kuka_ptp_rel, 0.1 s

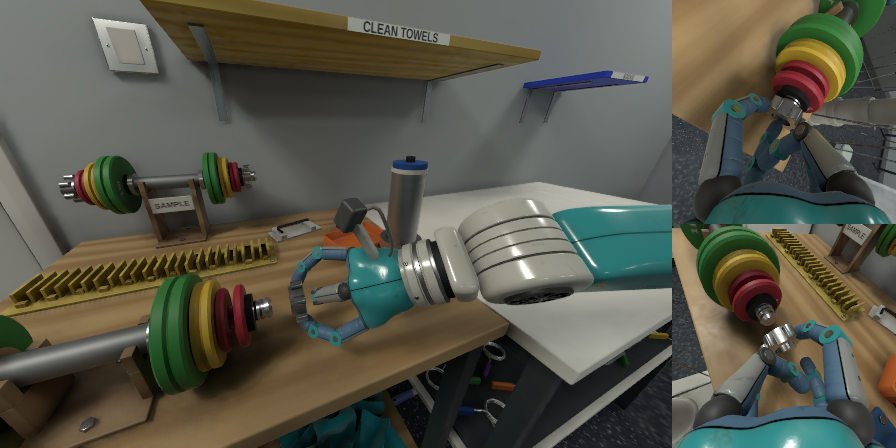R joints 36 49 -66 127 -164 33 -20, 380 -38 61, 45 77 -45, 62 -63 -46, 1, tips 0 24 85, 23 0 123, 0 38 123, -24 0 123. L joints 14 88 -36 110 -49 55 -80, 338 343 62, 2 -73 -69, 15 -68 72, 0, tips 0 -23 84, 27 0 123, 0 -12 124, -20 0 121. Torso joints 424. Base. Head -14 24. Camera 166 -22 252, 89 -22 -40, -25 -97 0

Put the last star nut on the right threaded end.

R: GRIP(0.9)
L: PTP_REL {A1 -3.32, A2 1.31, A3 1.77, A4 2.06, A5 0.36, A6 -4.60, A7 -3.33}
